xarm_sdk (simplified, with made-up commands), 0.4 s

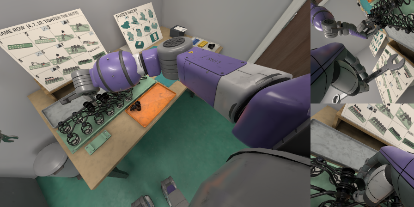R 572 65 112, 0 5 -100, 99 15 1, 21, tips 15 27 124, 24 64 125, 6 60 125, -10 43 55. L 494 343 240, 100 0 0, 0 100 1, 7, tips 14 -37 125, 22 -59 126, 4 -60 126, -10 -41 66. Base. Head -30 55. Camera 134 -36 559, 50 -29 -82, -50 -87 0
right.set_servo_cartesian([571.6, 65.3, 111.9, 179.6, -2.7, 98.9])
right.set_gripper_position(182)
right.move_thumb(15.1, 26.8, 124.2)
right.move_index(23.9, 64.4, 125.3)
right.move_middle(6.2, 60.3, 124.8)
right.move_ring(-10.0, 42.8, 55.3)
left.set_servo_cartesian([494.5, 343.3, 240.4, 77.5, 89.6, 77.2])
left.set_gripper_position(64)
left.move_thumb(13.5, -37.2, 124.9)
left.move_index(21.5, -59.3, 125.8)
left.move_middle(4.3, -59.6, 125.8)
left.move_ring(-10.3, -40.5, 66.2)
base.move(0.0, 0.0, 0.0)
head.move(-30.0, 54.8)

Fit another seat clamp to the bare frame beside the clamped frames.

right.set_servo_cartesian([571.6, 65.5, 104.9, 179.3, -3.1, 98.9])
right.set_gripper_position(49)
right.move_thumb(17.2, 51.5, 115.9)
right.move_index(21.8, 51.6, 121.3)
right.move_middle(5.5, 48.7, 119.8)
right.move_ring(-10.0, 42.4, 55.5)
left.set_servo_cartesian([494.3, 343.4, 240.5, 74.8, 89.6, 74.6])
left.set_gripper_position(0)
left.move_thumb(15.3, -54.5, 119.1)
left.move_index(20.9, -50.5, 122.8)
left.move_middle(3.9, -52.0, 122.5)
left.move_ring(-10.3, -40.8, 65.4)
base.move(0.1, -0.2, 0.0)
